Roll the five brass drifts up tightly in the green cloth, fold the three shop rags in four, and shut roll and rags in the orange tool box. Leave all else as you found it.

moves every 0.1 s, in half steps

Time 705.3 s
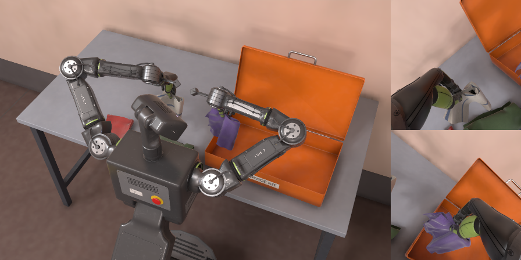C547 R524825570500600506540495591000t514536625i520551626m504552626r487547622l472549609e582783503 L469823598504600504458505409000t515464625i521448626m505449626r487453622l472451609e384774577

B496431500
B497430500
B497431500
B497433501
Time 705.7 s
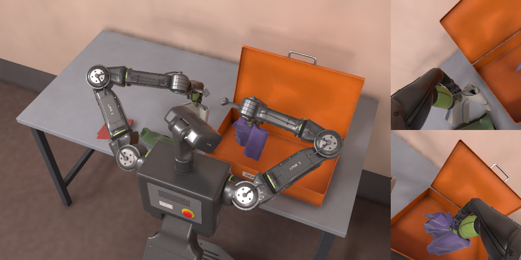C547 R551825557500600506540495591000t514536625i520551626m504552626r487547622l472549609e610783490 L497823584504600504458505409000t515464625i521448626m505449626r487453622l472451609e411774564

B496435501
B496437501
B497439500
B497442500
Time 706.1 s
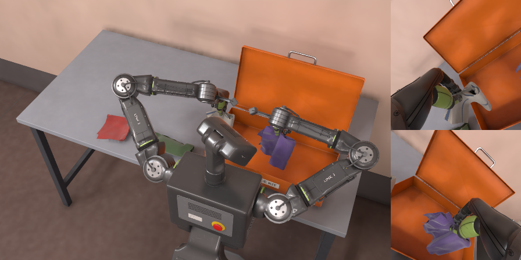C547 R579825544500600506540495591000t514536625i520551626m504552626r487547622l472549609e635783479 L525823571503600504458505409000t515464625i521448626m505449626r487453622l472451609e436774551

B497446500
B497450500
B498455500
B498460501
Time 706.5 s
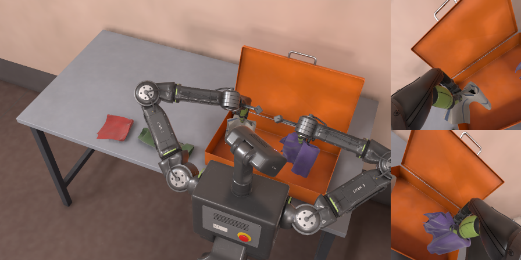C547 R600825534500600506540495591000t514536625i520551626m504552626r487547622l472549609e654783469 L545823561503600504458505409000t515464625i521448626m505449626r487453622l472451609e455774542

B498466501
B498471500
B499476500
B499483500
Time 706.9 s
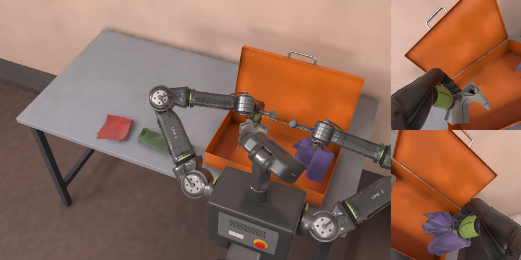C547 R611825529500600506540495592000t514536625i520551626m504552626r487547622l472549609e666783464 L556823555503600504458505409000t515464625i521448626m505449626r487453622l472451609e467774536

B499489500
B500495500
hold
L496498499
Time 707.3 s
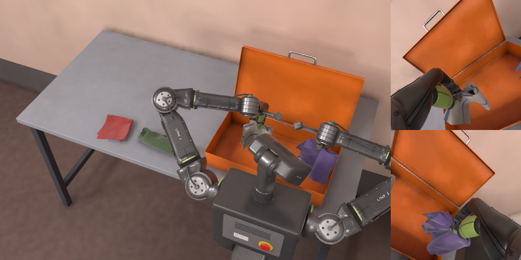C547 R614825527500600506540495592000t514536625i520551626m504552626r487547622l472549609e669783463 L559823554503600504458505409000t515464625i521448626m505449626r487453622l472451609e470774535

hold
hold
hold
hold
